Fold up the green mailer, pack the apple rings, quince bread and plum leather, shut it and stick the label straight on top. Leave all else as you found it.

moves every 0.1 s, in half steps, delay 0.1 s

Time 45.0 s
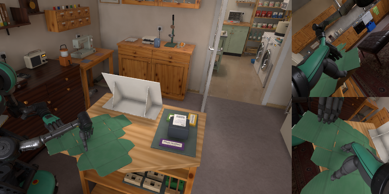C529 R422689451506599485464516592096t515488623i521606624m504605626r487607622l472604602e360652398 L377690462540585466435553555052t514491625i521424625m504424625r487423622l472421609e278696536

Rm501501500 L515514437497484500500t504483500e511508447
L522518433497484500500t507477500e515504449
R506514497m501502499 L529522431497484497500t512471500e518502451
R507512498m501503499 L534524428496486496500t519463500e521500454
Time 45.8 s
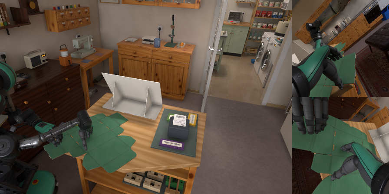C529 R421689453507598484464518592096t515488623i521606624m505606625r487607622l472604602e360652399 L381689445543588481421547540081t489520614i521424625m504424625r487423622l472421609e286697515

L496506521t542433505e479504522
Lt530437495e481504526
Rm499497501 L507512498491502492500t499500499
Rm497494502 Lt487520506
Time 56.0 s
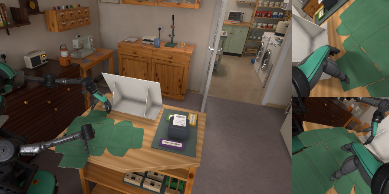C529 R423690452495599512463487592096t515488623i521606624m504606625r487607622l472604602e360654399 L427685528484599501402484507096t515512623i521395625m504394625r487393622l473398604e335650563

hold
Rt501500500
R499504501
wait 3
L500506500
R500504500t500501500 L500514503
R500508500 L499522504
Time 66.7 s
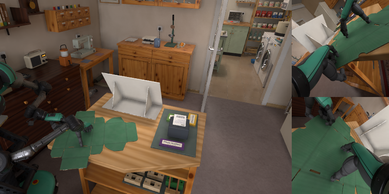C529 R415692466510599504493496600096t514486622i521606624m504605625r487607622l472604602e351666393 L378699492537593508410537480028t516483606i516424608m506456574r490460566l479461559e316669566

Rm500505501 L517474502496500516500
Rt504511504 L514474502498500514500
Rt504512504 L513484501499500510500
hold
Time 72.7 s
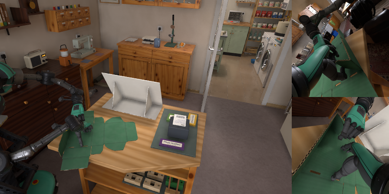C529 R415692466510599504493497600096t514487623i521606624m506607625r487607622l472604602e351665393 L403690490517596479486523596025t518481606i516424607m506457575r490460566l479461559e327648572

Rm498497503 L560502591509482511500i500499500
Rm498496503 L560506591509482511500
Rt506517505m498496503 L569512581507484510500
Rm498496502 L580520564509488508500
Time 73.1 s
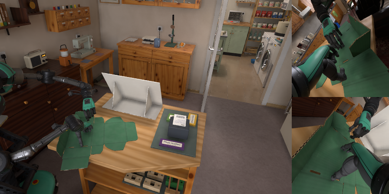C529 R415692466510599504493497600096t514487623i521606624m506607625r487607622l472604602e351666393 L416690511512598486472517594027t517482607i516424607m506457575r490460566l479461559e330646570

Rm497496502 L579522544507492507500r500500501
Rt507517504 L563520526506496505500
L541516514e525486471
L521512506503498500500
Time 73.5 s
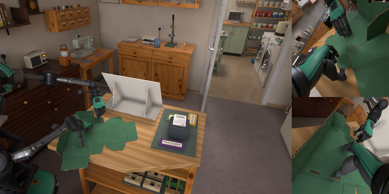C529 R415692466510599504492496600096t514487623i521606624m505607625r487607622l472604602e351666393 L427692517509599490468513594027t517482607i516424607m506457575r490460566l479461559e337645563

Rt508518504m497496502
hold
Rt508518505m497496503
hold
Rm496496503
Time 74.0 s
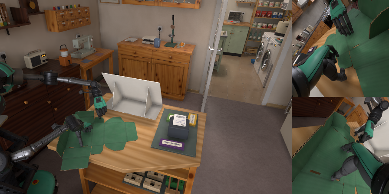C529 R415692466510599504492497600096t514487623i521606624m505607625r487607622l472604602e351665393 L428692518509599491467512594027t517482607i516424607m506457575r490460566l479461559e338644562

L509512503
Rt509517504 L511514502
hold
hold
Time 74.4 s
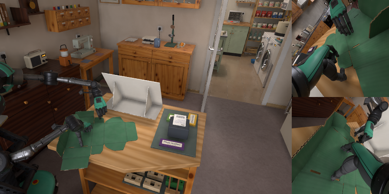C529 R415692466510599505491496600096t514488623i521606624m504607626r487607622l472604602e351665393 L428692518509599491467512594027t517482607i516424607m506457575r490460566l479461559e338644561

Rm496496502
hold
L501514501499498501500
L492528503499494501500
Rt510518505 L487538505499490501500
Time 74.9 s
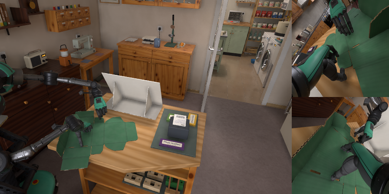C529 R415692466510599505491496600096t514488623i521606624m504607625r487607622l472604602e351665393 L428693517509599490466512593027t517482607i516424607m506457575r490460566l479461559e338644561

L494536503
Rm496496502 L503528503
Lt500501500
L507524501
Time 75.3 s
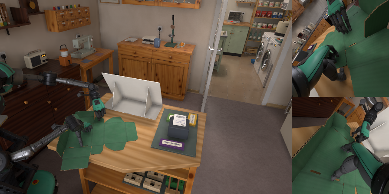C529 R415692466511599505491496600096t514488623i521606624m503607625r487607622l472604602e351665393 L425696518510599491462512592026t515482606i516424607m506457575r490460566l479461559e335646564

L507524501
Rm497495501 Lt501502501
Rt511518504 L508522500t502502501
L508516497
Rm498496502 L508514491
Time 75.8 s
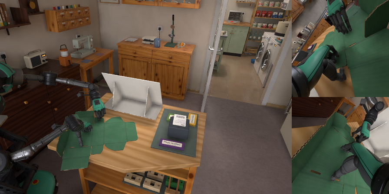C529 R415692466511599504491497600096t514487623i521606624m503606624r487607622l472604602e351665393 L425696518510599491462512592027t515482606i516424607m506457575r490460566l479461559e335646564

L508514488t502502500
Rt511519504m498496503 L509514487t502501500
L510516490
Rt511519504 L508516491
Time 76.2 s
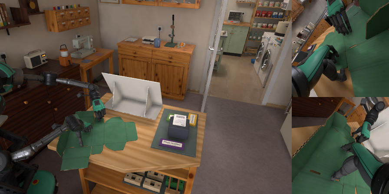C529 R415692466511599504491497600096t515487623i521606624m504607624r487607622l472604602e352665393 L426696516510599491463512592029t516484607i516424607m506457575r490460566l479461559e336646564

hold
Rt511520504 Lt501499499
Rm497496503 Lt501498499
hold
Lt501497499
Rt511520505 L507516496
Rm497495503 L508514497t501497499
L507508496t501497499
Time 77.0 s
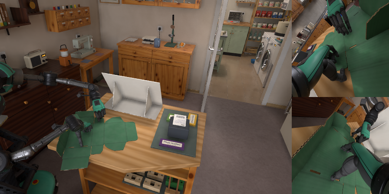C529 R415692466511599504491497600096t515487623i521606624m504607625r487607622l472604602e351665393 L426696516510599491463512592029t516484607i516424607m506457575r490460566l479461559e336646564

L508506494
L508504494t501497499
L507504498
L507506504
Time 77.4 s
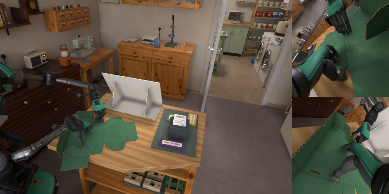C529 R415692466510599505491496600096t515488623i521606624m504606625r487607622l472604602e351665393 L426696516510599491463512592028t516483607i516424607m506457575r490460566l479461559e336646564

Rt511520504 L506512505t501497498
L507516504
Rt510519504 L508518500t501499499
L510514495
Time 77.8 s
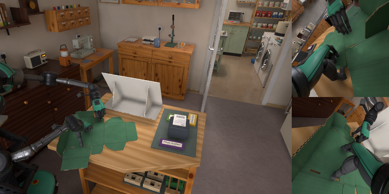C529 R415692466511599504491497600096t515488623i521606624m504607626r487607622l472604602e351665393 L426696517510599490463513592025t517480606i516424607m506457575r490460566l479461559e335647564

L508514491t500501500
L508514488t499501500
Rm496495502 L508508488497500500500t499501500
L508496491491500497500
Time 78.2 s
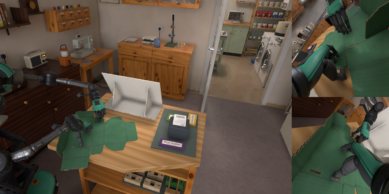C529 R415692466511599505491496600096t515488623i521606624m504607626r487607622l472604602e351665393 L426696517510599491463512592027t517482606i516424607m506457575r490460566l479461559e335647564

L510482493481500494500
L510472490471500490500e485506516
L509470487464500488500
L508470483461502486500
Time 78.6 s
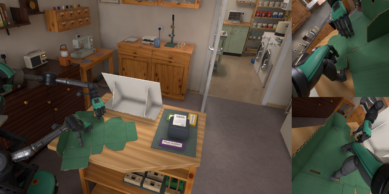C529 R415692466511599505491496600096t515487623i521606624m504606625r487607622l472604602e351665393 L426692516514597480463524590029t516485607i516424607m506457575r490460566l479461559e333648566

Rm497495502 L509474476461502486500t500497498
L510478469463500487500
L513488460466500490500t501497499
L517502450474500492500
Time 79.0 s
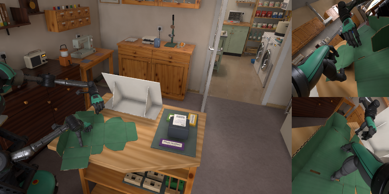C529 R415692466511599505491496600096t515487623i521606624m504606625r487607622l472604602e351665393 L426683512524587457467549581027t516482606i516424607m506457575r490460566l479461559e329653567

Rt510521505 L517516453484500496500
Lt500504501
L512524490497500500500t500506501
Rt511520504 Lt500503501
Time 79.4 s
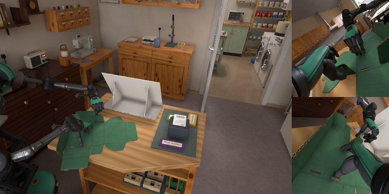C529 R415692466510599504491497600096t515488623i521606624m504607625r487607622l472604602e351665393 L428682503527580447470559574025t516480606i516423607m506457575r490460566l479461559e330657564

hold
Rt510519504 Lt500502500
Lt500501500
L506510500i500503500
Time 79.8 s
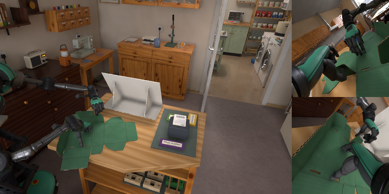C529 R415692466511599504491497600096t515488623i521606624m504607625r487607622l472604602e352665393 L428682504528580447470560574028t516483607i516423607m506457575r490460566l479461559e330657564

L507512496504500504500i501509501
Rm497494502 L510514490511500505500i501509501
L512516478522500509500t500494499i500502499m500500498r500500499l500500499
L513520468529500513500t501487497i501504496m500500497r500500497l500500497e528460493
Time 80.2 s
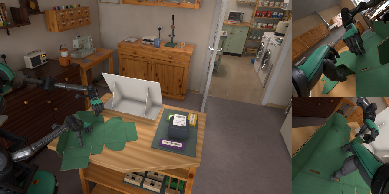C529 R415692466511599504491497600096t515487623i521606624m504607625r487607622l472604602e352665393 L428682503526582449469557576025t516484607i517431608m506457575r490460566l479461559e331656564

L514526461533500514500t502482496i502509494m500500497l501500497e535454486
L514532459534500513500t501490498i501506497m500500497r500500497
Rm497494503 L513542460532500513500t501494499i501505500m500500497r500500497l501499498
L513544466527500512500t500500501i499500503m500500497r500500497l500499498
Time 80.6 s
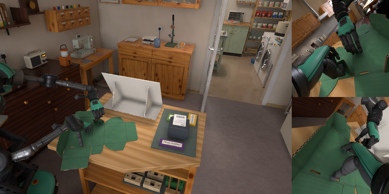C529 R415692466511599504491497600096t515487623i521606624m504607625r487607622l472604602e352665393 L429686496518593469465536587006t517469604i519438603m506457571r490460563l479461557e337649560

L511538480517500508500t501498501i500501502r500499498
L508518497t501496500i501504500m500499498
L502478524t500504502i499497502m500500506r500500505l500501504
L497444547497500500500t500506503m500500506
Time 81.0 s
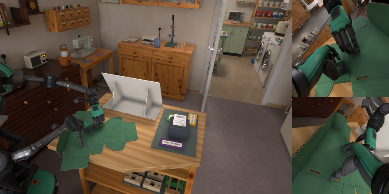C529 R415692466510599504491497600096t515488623i521606624m504607625r487607622l472604602e352665393 L429692492513597481464522590003t518466604i519440605m506457568r490459561l479460555e341647555

Rt510520505 L492438567496500499500l500501504
L490454570t500502501
L492474555t500499499m500500501e480478536
L498488537
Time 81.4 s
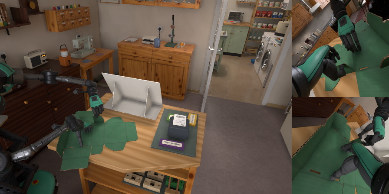C529 R415692466510599504491497600096t515488623i521606624m504607625r487607622l472604602e351665393 L427680503515597480464524590011t518472607i518436607m506457574r490460566l478461559e337643564

L503500517
hold
Rt509519504
hold
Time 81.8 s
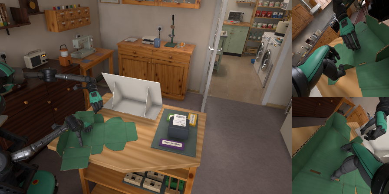C529 R415692466510599504491497600096t515488623i521606624m504607625r487607622l472604602e351665393 L425677507514597480464524590009t518470606i518436607m506457574r490460566l478461559e335641567

L506508505t499504500i499496500
L498508514499500501500t499509500i499491500
Rm498493503 L487508529497500500500t498511501i499489500
L468510549493502499500
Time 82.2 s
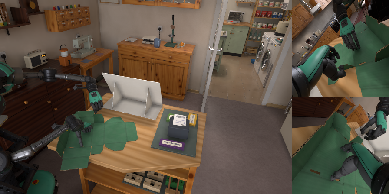C529 R415692466510599504491497600096t515487623i521606624m504607625r487607622l472604602e351665393 L425677508514597479464524590015t517474606i517431608m506457574r490460566l478461559e334641568

L453510565491502497500t499504500
L443518570489502498500
L440526564486504498500
L442536553486504498500
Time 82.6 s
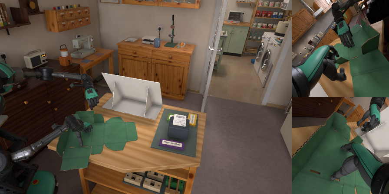C529 R415692466510599504491496600096t515487623i521606624m504607625r487607622l472604602e351665393 L415677519517595474465530589027t516482607i516424608m506457574r490460566l478461559e322643578

L443542543486502498500e430502536
L446548537486502498500
Rm497493502 L447548536484502496500
L450548533484502496500
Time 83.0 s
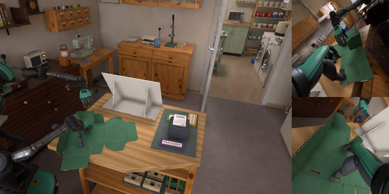C529 R415692466510599504491496600096t515487623i521606624m504607625r487607622l472604602e351665393 L401683528520592465468540586027t516482606i516424608m506457574r490460566l478461559e308645585

L456544530486502498500
Rt509520505 L468534522490502499500
L482524513494502500500
L496516507
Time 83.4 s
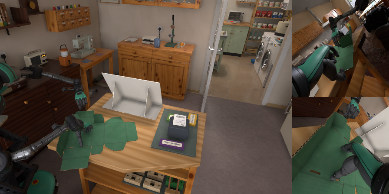C529 R415692466510599504491497600096t515487623i521606624m504606625r487607622l472604602e351665393 L391690534522587456470549582027t516482606i516424608m506457574r490460566l478461559e297645589

L504510504499500501500
hold
Rt509519505m497494503 L507508501
hold
Rt509518504 L507516501
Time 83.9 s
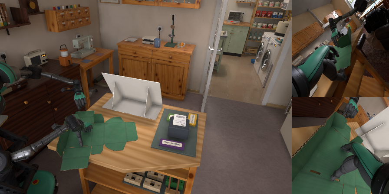C529 R415692466510599504491496600096t515488623i521606624m504606625r487607622l472604602e351665393 L390691534523587455471550582027t516482606i516424608m506457574r490460566l478461559e296645589

L506524503
L506538503
Rt509518504 L507544498
L509538487
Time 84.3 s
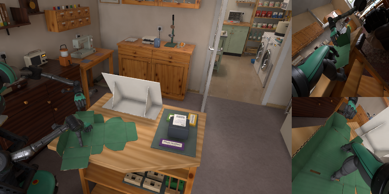C529 R415692466511599504491496600096t515487623i521606624m504606625r487607622l472604602e351665393 L389695534522587455471550582027t516482606i516424608m506457574r490460566l478461559e296646588

L511524477
L513510471
L513496471499500501500e508494500
Rm498494503 L512478484e504484504
